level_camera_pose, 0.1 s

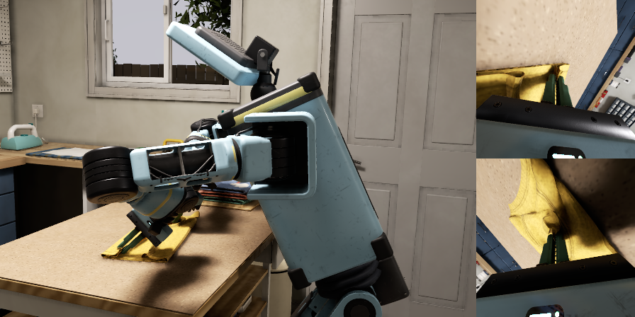R -189 420 1487, -38 87 31, 67 49 -55, 4. L -283 425 1214, -71 70 9, -70 -71 10, 4. Base. Camera 1291, 0 15 99, 100 -3 0
R453605622462587531567549445004 L429606553429570509430429510004 B500500500

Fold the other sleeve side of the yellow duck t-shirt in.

R453605622462587531567549445006 L430606553429570509430429509007
